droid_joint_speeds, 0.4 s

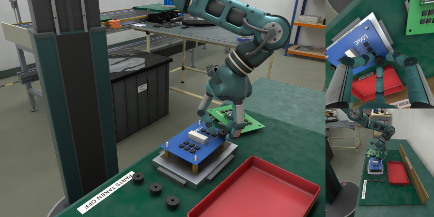R joints -29 40 31 -11 -110 -17, 457 183 87, 0 0 -100, 71 71 0, 36, tips 0 -26 153, 23 13 152, -23 13 152. Torso joints 835. Base. Camera 842 -242 428, -75 49 -46, 55 84 0

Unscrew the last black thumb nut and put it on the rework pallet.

[0.29, -0.12, 0.24, 1.19, 0.02, 1.83, 0.75, 0.000, 0.000, 0.000, 0.000, 0.000, 0.000, 0.000, 0.000, 0.000, 0.000, 0.000, 0.000, 0.000]
